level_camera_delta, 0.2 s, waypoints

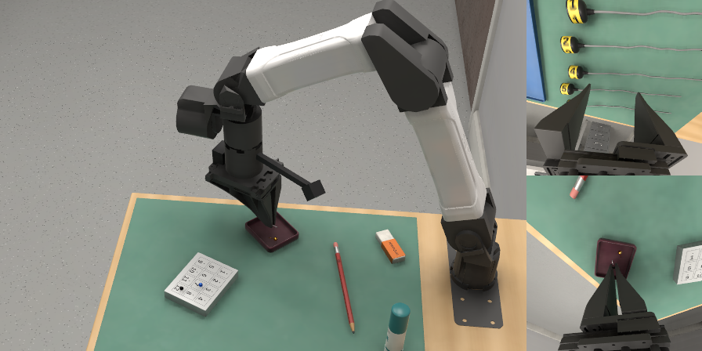R 24 966 972, 3 100 -2, -53 0 -85, 5. L -54 885 327, -2 100 4, 2 4 -100, 75. Camera 1797, 1 67 74, 100 -1 0

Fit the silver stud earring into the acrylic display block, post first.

R489482499502500503499 L500500500
